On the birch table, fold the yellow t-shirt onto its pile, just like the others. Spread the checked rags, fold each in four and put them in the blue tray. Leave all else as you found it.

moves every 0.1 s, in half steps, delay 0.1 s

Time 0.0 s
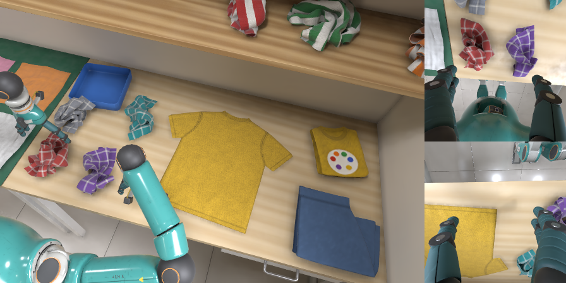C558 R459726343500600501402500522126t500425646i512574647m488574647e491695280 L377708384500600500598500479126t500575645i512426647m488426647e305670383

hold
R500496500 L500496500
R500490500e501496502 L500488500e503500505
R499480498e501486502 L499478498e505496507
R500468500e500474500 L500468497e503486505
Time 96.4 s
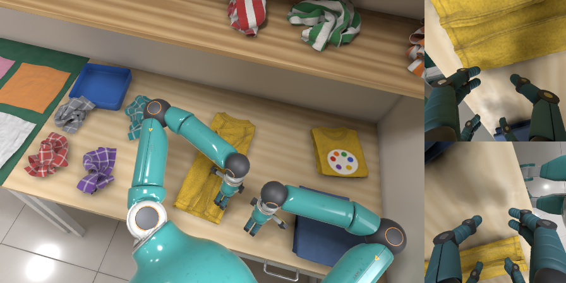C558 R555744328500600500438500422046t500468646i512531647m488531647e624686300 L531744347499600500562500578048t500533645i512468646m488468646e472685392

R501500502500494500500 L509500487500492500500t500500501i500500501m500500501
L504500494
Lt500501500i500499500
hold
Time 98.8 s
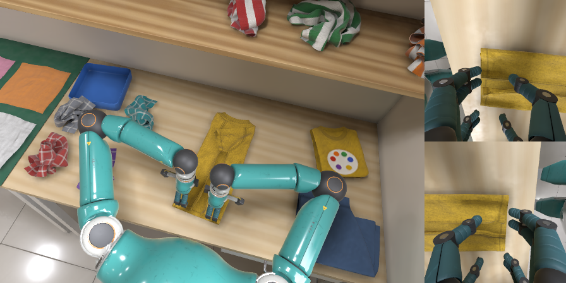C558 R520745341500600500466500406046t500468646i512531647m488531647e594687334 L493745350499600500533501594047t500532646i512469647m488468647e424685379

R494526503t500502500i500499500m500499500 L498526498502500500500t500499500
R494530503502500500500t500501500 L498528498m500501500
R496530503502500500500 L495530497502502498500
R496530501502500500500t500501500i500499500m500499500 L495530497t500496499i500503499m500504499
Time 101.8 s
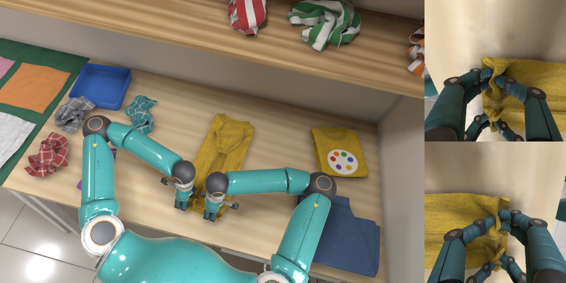C558 R518759344501600503466503406005t500491640i512513643m488513643e591695337 L492760350500600501534499594002t500508640i512489643m488489643e424695381

R503504504t500496503i500502502m500502502 L501504504t500505503i500498502m500498502
R503506506t500494503i500504502m500503502 L501504506t500507503i500495502m500495502
Rt500492503i500505503m500505502 L503506506t500509503i500493502m500494502
R503506506t500496502i500504502m500503501 L503506506t500506503i500496503m500496502
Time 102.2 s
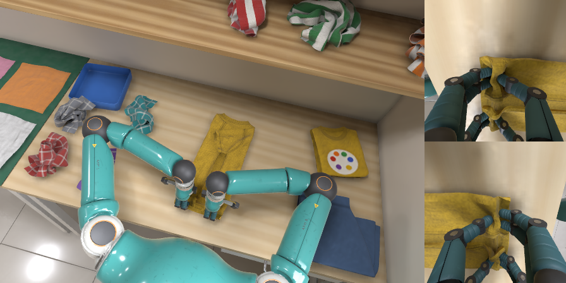C558 R518759344501600503466503406013t500486644i512515645m488515646e592695337 L492760351500600501534499594012t500515644i512486645m488485645e424695381

R503506506t500496502i500502502m500502501 L501506506i500496503m500497502
R503506506t500499501i500500501m500499501 L501506506t500500501i500498501m500500501
R503506508t500503499i500498500m500497499 L501506506t500493498i500504499m500506498
Rt500511496i500492498m500491497 L501506506t500487495i500509497m500511496
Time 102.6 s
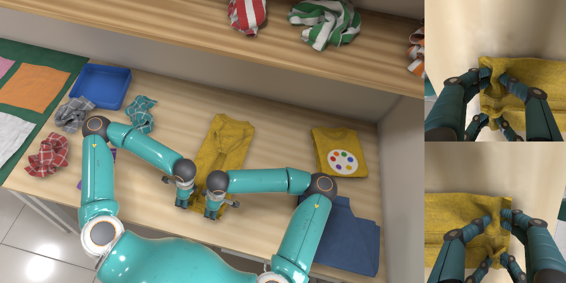C558 R519759345501600503466503406014t500485644i512516646m488516646e592695336 L493760352500600501534499594012t500514644i512485645m488485646e424695381

R503506506t500518492i500487495m500486494 L501504506t500483492i500513495m500515494
R501506506t500520490i500484494m500483494 L501504506t500484492i500513495m500514494
R501504506t500519490i500485494m500484494 L503504506t500485493i500512496m500513495
R503504504t500519489i500484494m500483493 Lt500482491i500514495m500515494
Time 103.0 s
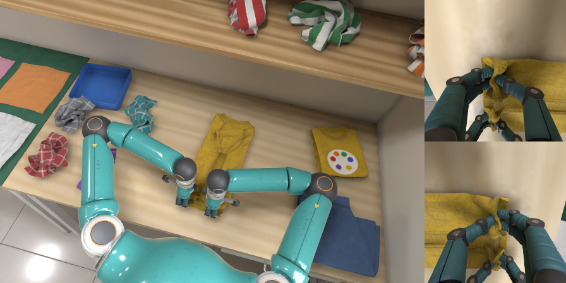C558 R519759346501600503466503406001t500492642i512510644m488511645e592696336 L493760353500600501534499594001t500508642i512490644m488491644e424695381

R503506506t500521488i500483493m500482492 L501504504t500480488i500516493m500517492
Rm500481491 L501506506t500479488i500517493m500518492
R503506506t500522487i500483492 L501506506t500478487i500518492
R503506506 L501504506m500518491
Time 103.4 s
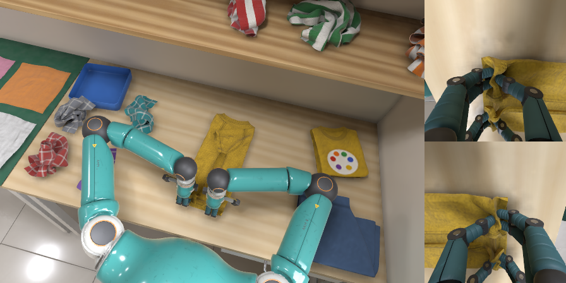C558 R519759347501600503467503406001t500492642i512510644m488511645e592696336 L493760354500600501534499594000t500508643i512491644m488491644e424695381

hold
L501506504
hold
hold
L500504502
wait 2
R503500504 L500500502
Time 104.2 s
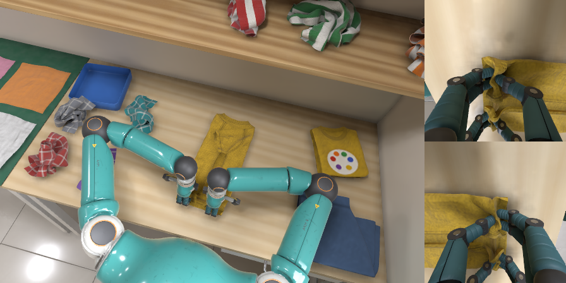C558 R519759347501600503467503406001t500492642i512510644m488511645e592696336 L493760354500600501534499594000t500508643i512491644m488491644e424695381

R503494504 L501492504
R501488504498500500500 L503486506m500518491
R501484504 L503482504i500518492
R503480506498500502500 L503480504
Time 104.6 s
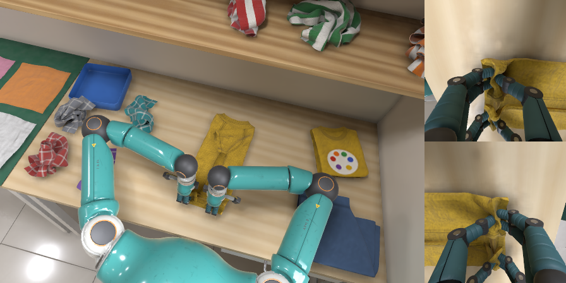C558 R520757348501600502466502406001t500492642i512509644m488511645e593695336 L494757355500600501534499594000t500508643i512491644m488492644e424694381

R503478508 L501478506498500498500
R504478510498500500500 L501476508
R503478508 L502474510
R504476510 L504474512
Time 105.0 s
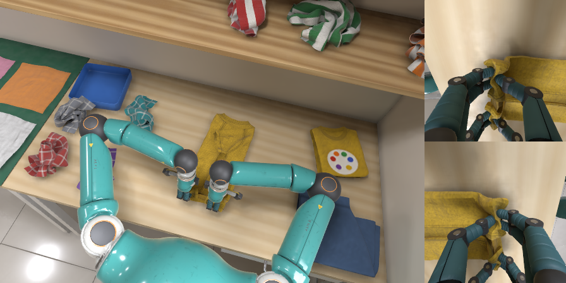C558 R520753349500600501466501406001t500492642i512509644m488511645e593693335 L494753356501600500534499594000t500508643i512491644m488492644e423692380

R504474512 L506474511
R504472514 L506472513
R505472515 L504470514
R507472517 L505468515
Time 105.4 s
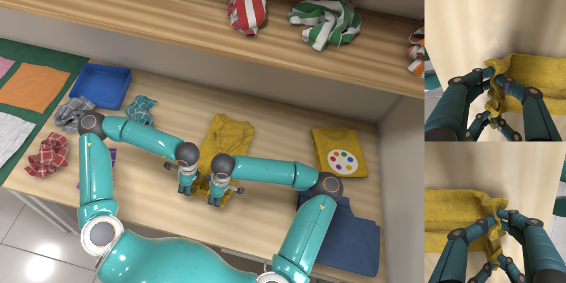C558 R521746352500600501466501406001t500492642i512509644m488511645e594690335 L495746359501600500534499594000t500508643i512491644m488492644e423688380

R507470517 L507468517
R507468521 L507468521
R508466525 L508466523502500500500
R511464529502500500500e499476494 L511462529
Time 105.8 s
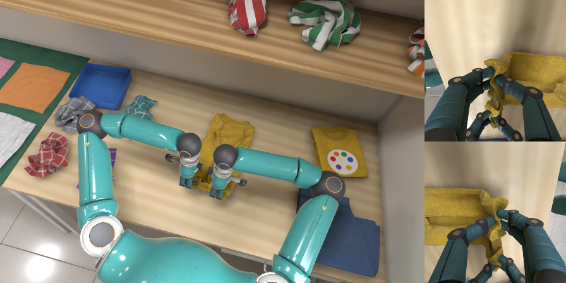C558 R523739357500600501466501406001t500492642i512509644m488511645e594687334 L497739364501600501534499594000t500508643i512491644m488492644e423686379

R511464531504500497500 L511462531504500499500
R512464537506500497500 L512464535504500499500
R512464539506500497500 L512464539506500499500e508482497
R515466540506500499500 L515466540506500499500e510480496
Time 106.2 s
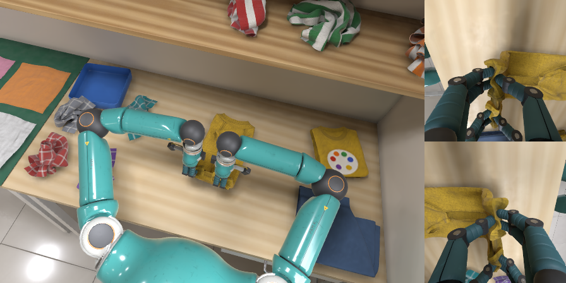C558 R526731364501600504466504406001t500492642i512509644m488511645e593682333 L499731371502600504534496594000t500508643i512491644m488492644e425682379

R515470542506500499500 L515470542506500497500
R515474546506500497500 L515474544506500497500
R515478546506500497500 L515476546506500499500
R518480550506500497500 L518478548508500499500
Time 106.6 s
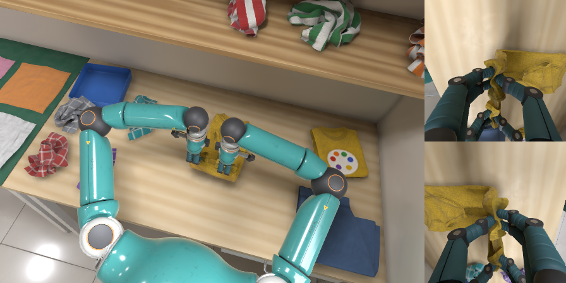C558 R529725374503600507467508406001t500492642i512509644m488511645e591680333 L503724381503600507534492594000t500508643i512491644m488492644e427680378

R521480553508500499500 L520480551508500497500
R521482555508500497500 L521482555508500497500
R519484556508500497500i500483492e485488505 L521484557508500497500m500518492
R519490558508500497500 L521488555508500497500
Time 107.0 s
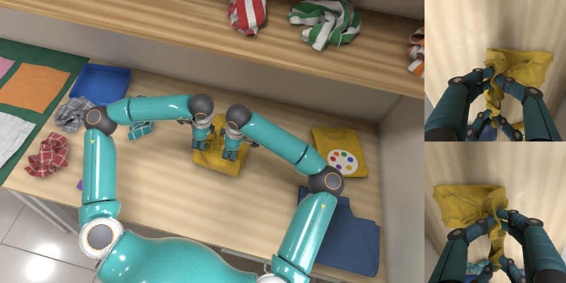C558 R533721384504599511467512406001t500492642i512509644m488511645e589680334 L507721391505599512534487593000t500508643i512492644m488492644e430679379

R521492555510500498500 L521490555508500497500
R521498555508500499500 L521496555508500499500t500478487i500517492m500518491
R521504553508500497500 L521502553508500499500
R521512553m500481491 L521510553508500497500
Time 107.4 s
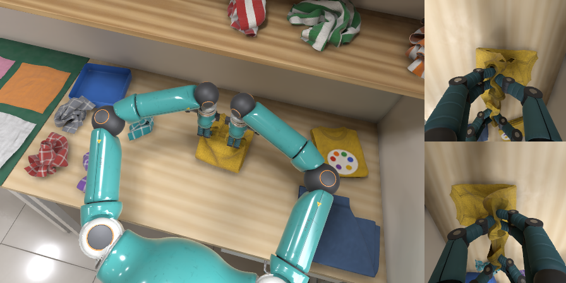C558 R538720398506598517467518407001t500492643i512509644m488511645e586680336 L512719405506598518533481592000t500507643i512493644m488493644e437680379

R519518554506500499500 L521518553506498497500
R519524554508500499500 L519524554506498497500
R520528551 L520528551506500497500
R518530548506500497500e483512511 L518528548506500499500
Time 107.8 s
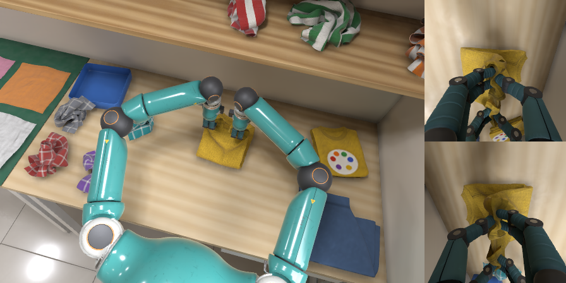C558 R543724409507598521467522408001t500492643i512509644m488511645e582684339 L516724417508597521533477592000t500507643i512493644m488493644e442683380

R517530546506500497500e485512508 L517530544506500499500
R515528542506500499500e485516510 L517530540
R514530536504502499500e487518508 L514530536504500497500
R513530532504500499500 L513528532506500497500
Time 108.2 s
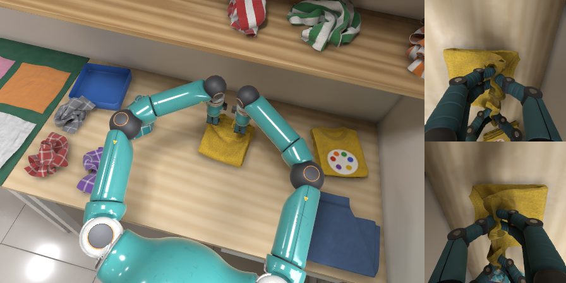C558 R546731418509597524467525409001t500492643i512509644m488511645e579687341 L520730426509597524532474591000t500507643i512493644m488493644e448687381

R513530530504500499500 L511528531
R510530527504500499500 L513528528504500499500
R510532525504500497500 L510530525
R508530525 L510530523504500497500
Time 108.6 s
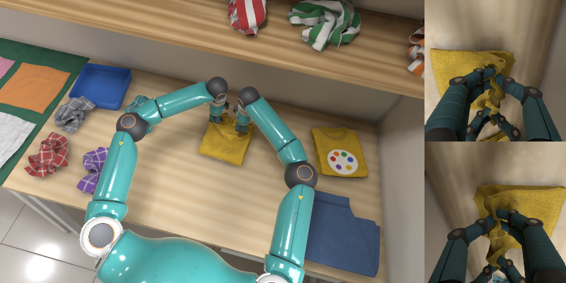C558 R549737425509596526468528410001t500492643i512509644m488511645e576691343 L523737432509596526532472590000t500507643i512493644m488493644e452690381

R507530521504500499500 L508532523
R507530519 L507532521502500500500
R507530517 L509528517502500500500
R506528515502500500500 L506526515
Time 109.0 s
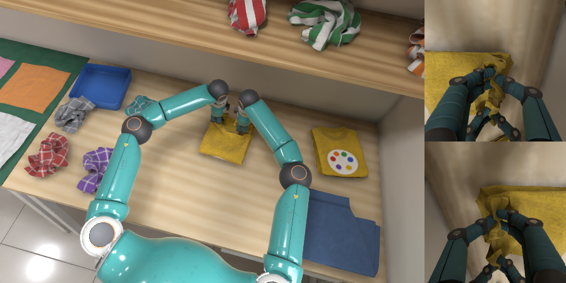C558 R550743429510596528468529410001t500492643i512509644m488510645e574694344 L524742436510596528532471590000t500507643i512493644m488493644e454693381

R506528513 L504528514502500500500
R504526512502500500500 L506526511
R504524512 L506522509502500500500
R506520509502500500500 L505520507
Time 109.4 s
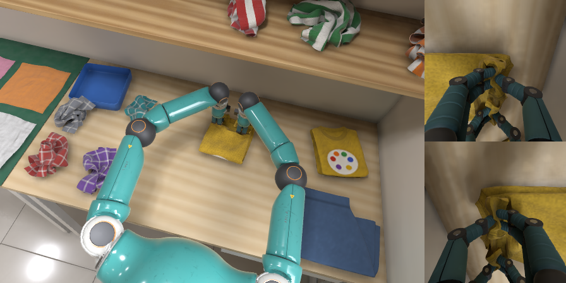C558 R552749432510595529468530410001t500492643i512509644m488510645e571698345 L526749439510595529532469590000t500507643i512493644m488493644e457697381

R503518506 L503520506502500498500
R501512504 L501512504t500477486
hold
hold
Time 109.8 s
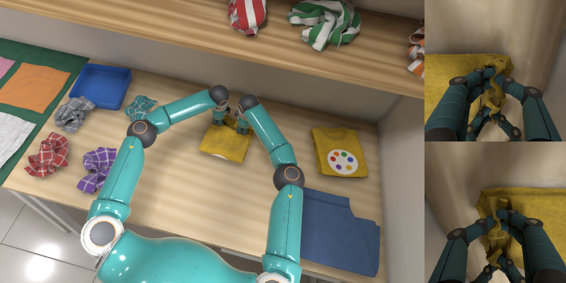C558 R552752433510595529468531410001t500492643i512509644m488510645e571700345 L526751440511595529532469589000t500507643i512493644m488493644e457699381

hold
hold
R502502500 L502504502
R502504500 L502506502498500502500
R502506500 L502508502
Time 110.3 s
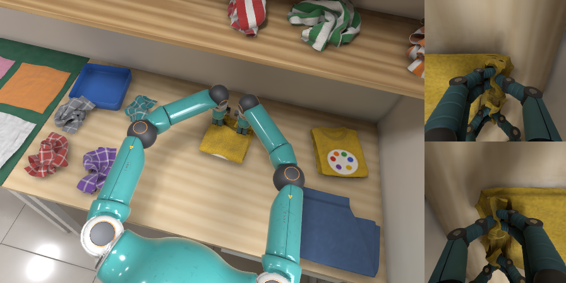C558 R553752433510595529468531410001t500492643i512509644m488510645e571700345 L526752440511595529532469590000t500507643i512493644m488493644e458699381

R502506502 L502506502
R502504502500500498500 L502506502
R500502502t500522487i500484493m500482492 L503504504t500479488i500516492m500516492
R503502504t500520489i500485494m500483493 L503502504t500483491i500512494m500513494
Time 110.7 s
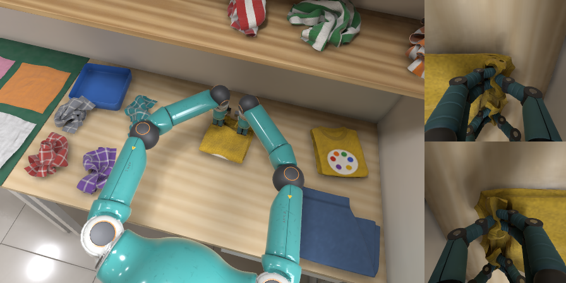C558 R553753433511595529468531410001t500492643i512509644m488510645e570701346 L527753441510595529532469590000t500507643i512493644m488493644e459700381

R503502506t500519489i500486494m500484493 L503502504t500485492i500511495m500511495
R503502506502502500500t500514493i500490496m500488495 L503502506502500500500t500490495i500507497m500507497
R503502508t500501499i500501500m500499499 L503502508t500501500i500498500m500498500
R504502510502500500500t500492502i500508502m500506501 L502502510502498500500t500510502i500491502m500491502
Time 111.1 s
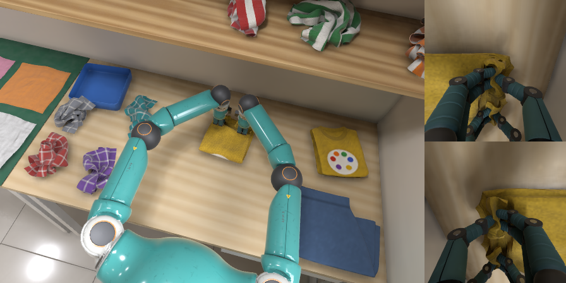C558 R554753434511595530467532411002t500491643i512509644m488510645e569701346 L527753442510595530532469589000t500508643i512492644m488492645e461700381

R502502510t500490502i500509502m500508502 L502502510502498500500t500510503i500491502m500491502
R502502510504500499500t500486502i500512502m500512502 L504500510504500499500t500514502i500488502m500487502
R504502510t500493501i500510502m500506501 L504500510t500506501i500494501m500494501
R506502509504500497500t500495500i500512501m500508500 L504500510504500497500t500506500i500494500m500494500
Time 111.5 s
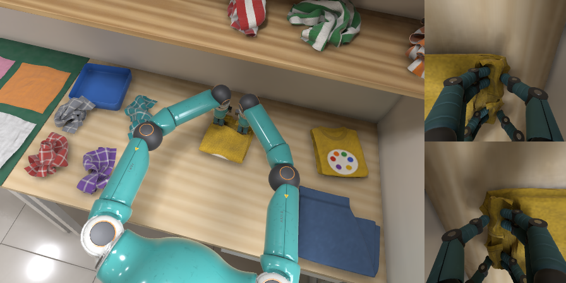C558 R554753436511594532468534412024t500478646i512519646m488519646e568701346 L528753444510594531532467589024t500521646i512481647m488480647e462700380

R504502512t500497500i500511501m500507500 L506500511i500496500
R505502515504500499500t500496500i500511501m500508500 L504500514504500499500t500504500i500495500m500495500
R505504517504500499500t500496500i500511501m500508500 L506500515504500499500t500503500i500496500m500496500
R507506517506500499500t500497500 L507502517506500499500t500504500i500496500m500496500
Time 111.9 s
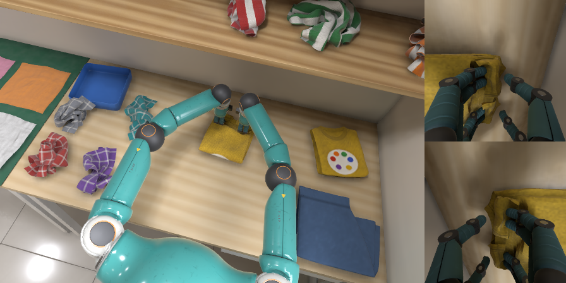C558 R555753439512593534468536412037t500474645i512529646m488528646e564702347 L529753447511593534531464588032t500525646i512476647m488476647e464701380

R505506517506500497500t500497500i500507501m500505500 L507502517506500497500i500496500m500496500
R506508515506500497500 L505502515504500497500t500503500
R504508514506500497500i500503501m500501501 L502500514504500497500
R504508510i500502501m500499501 L503498508504500499500
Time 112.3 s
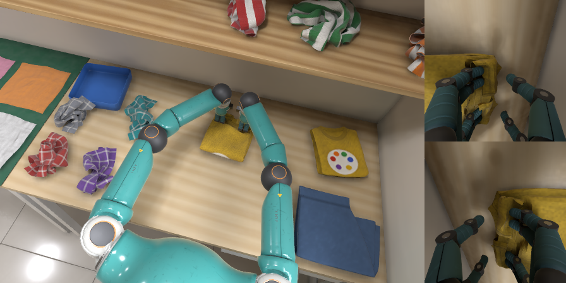C558 R556752442514592537469540414044t500471646i512532646m488532646e562702347 L530753450513592537531461587039t500529646i512472647m488472647e466701379

R503506508504500499500i500501501m500498501 L501498504504500499500
R503500506504500499500i500500501m500498500 L500492502
R503494504504500499500i500499501m500497500 L500488502502500500500
R500486502504500499500i500499501 L502480500502500500500
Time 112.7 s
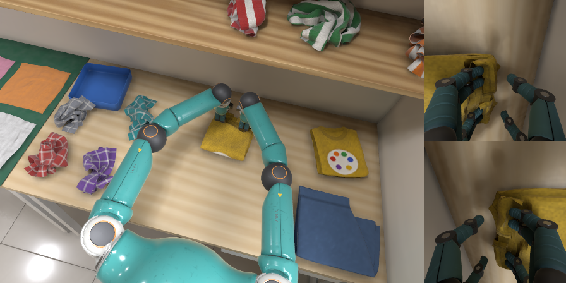C558 R556751443514591539469541414042t500471646i512531647m488530647e563702347 L530751450514591539531459586040t500529646i512472647m488472647e465700379

R500478502504500499500i500498501m500497500 L500478500502500500500
R500474500i500498500 L500474500502500500500
R500474500502500500500i500497500m500499500 L500474500502500500500
R500474500502500500500i500498499 L500474500
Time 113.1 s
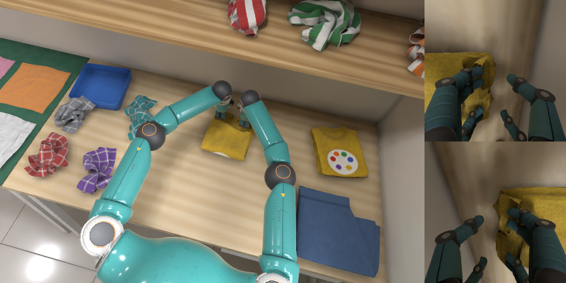C558 R556746443515590540469543415040t500471646i512529647m488528647e565699347 L530746450514590541530457585040t500529646i512472647m488472647e464698379

R500474500 L500476500502500498500
R500484500 L500486500
L500496500500500500500
L500500500
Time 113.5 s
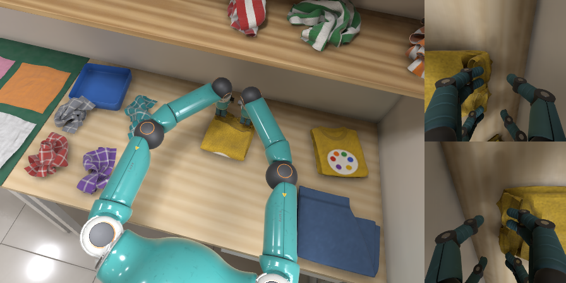C558 R556743443515590541469543415039t500471646i512528647m488528647e565697346 L530743450515590541530456585040t500529646i512472647m488472647e464696379

hold
R500500500i500499500
R499498492500502502500e514490498 L498498500500504500500
R497494484499506504500t500501500m500499500e522484497 L498496502498506502500t500501500i500499500m500499500
R497494478497508507500e526488496 L498494500498508502500
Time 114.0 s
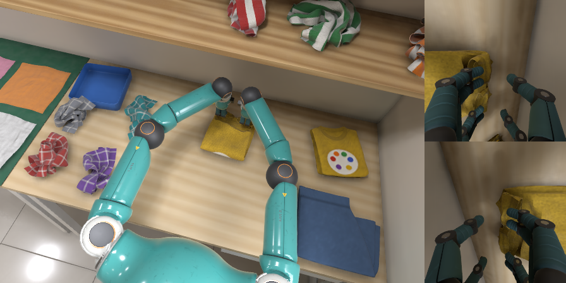C558 R556742442514590541468543416039t500471646i512527647m488528647e567695346 L530742450515590541532457584040t500529646i512472647m488472647e464695379

R496496474495508507500 L498498498498510502500t500502500i500498500m500498500
R496488474495510509500t500504499i500497499m500497499 L496490503498512502500t500502500i500498500
R493490471494512511500t500502500i500498500m500498500 L496494501498514502500t500503500i500497500m500497500
R493492469494514511500t500504499i500497499m500497499 L498492500498514502500
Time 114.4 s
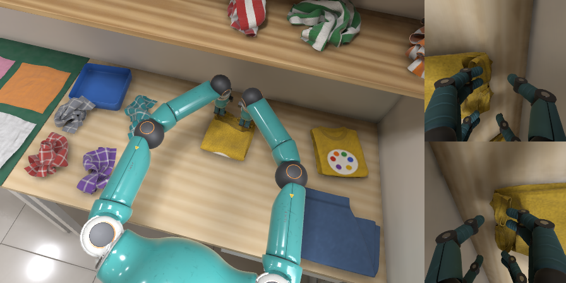C558 R555741436512592537459538417035t500474645i512526646m488526646e573694344 L529741450516591538539459582044t500531646i512470647m488470647e463695379

R493494467496514511500t500501500i500498500m500498500 L496492501499514504500t500503500i500497500m500497500
R493494467496514511500t500503500i500498500m500498500 L498494500499516504500
R495492466494516513500t500501501 L498494500499518504500t500503500i500497500m500497500
R493492467494518513500t500504500i500498500m500497500 L498494500499518506500
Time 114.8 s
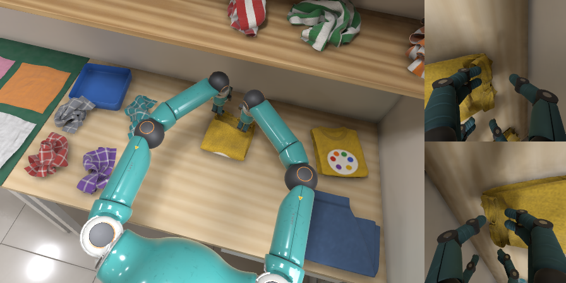C558 R553739429507594533448532421030t500476645i512524646m488523646e580693342 L529740450518592535550461577049t500534646i512467647m488468647e464695379

R492494465494518513500t500501500m500498500 L498494498499518506500t500503500i500496500m500496500
R492496465496520513500t500504499i500498500m500497500 L498494498499520506500i500497500
R493496467496520515500t500501500 L498496498499522506500t500504500i500496500m500496500
R493496469496520515500t500502500 L500496498499522506500t500503500
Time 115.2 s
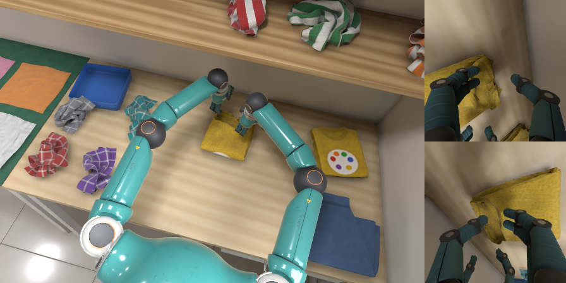C558 R551738421502595530434524429025t500479645i512522646m488521646e586693339 L528738450518593532562464569056t500537646i512464647m488464647e466694378

R493496471496522515500t500506498i500496499m500496499 L500496498501522508500t500504500i500496500m500496500
R492498473496522513500t500501500i500500501m500499500 L500498498501522508500
R492498475496522513500t500505499i500496499m500496499e518494489 L500498498501522508500t500504500i500496500m500496500
R495498479496522515500t500499502i500499501m500499501 L500498498501524508500
